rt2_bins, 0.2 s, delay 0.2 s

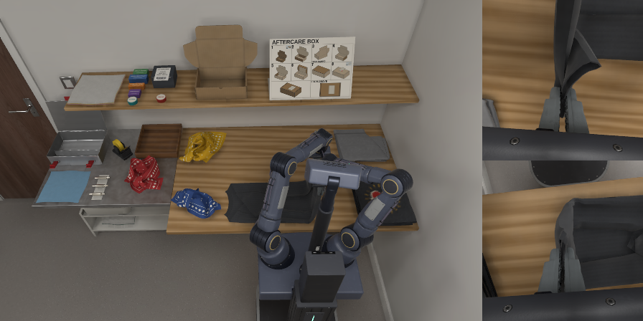R 308 -80 1025, 0 2 -100, 1 100 2, 4. L 511 -82 1023, 16 2 -99, 2 100 2, 6. Base. Camera -720 259 2449, 66 3 -75, 1 -100 -3

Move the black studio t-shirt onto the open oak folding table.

0 128 143 142 127 128 128 252 128 144 141 126 128 128 239 128 128 128
